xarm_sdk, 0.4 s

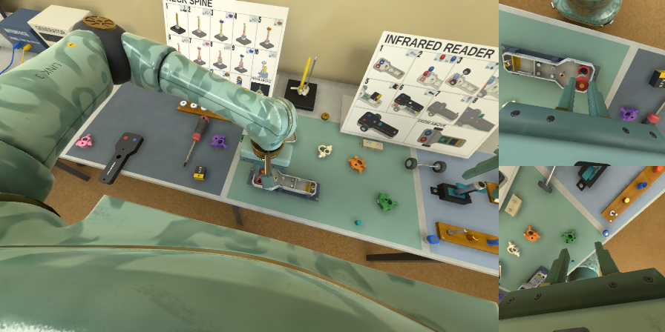R 380 -409 1003, -1 0 -100, -56 -83 0, 44. L 348 36 887, 0 0 -100, 0 100 0, 21. Base. Camera 124 15 1362, 43 11 -89, 25 -97 0
right.set_servo_cartesian([380.4, -408.6, 1002.8, 179.9, 0.3, -34.4])
right.set_gripper_position(344)
left.set_servo_cartesian([348.1, 35.8, 887.0, 179.9, -0.1, 179.8])
left.set_gripper_position(164)
base.move(0.0, 0.0, 0.0)

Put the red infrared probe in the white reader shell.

right.set_servo_cartesian([380.2, -408.1, 1003.1, 179.9, 0.3, -34.4])
left.set_servo_cartesian([348.5, 37.6, 875.2, 180.2, 0.1, 179.8])
left.set_gripper_position(0)
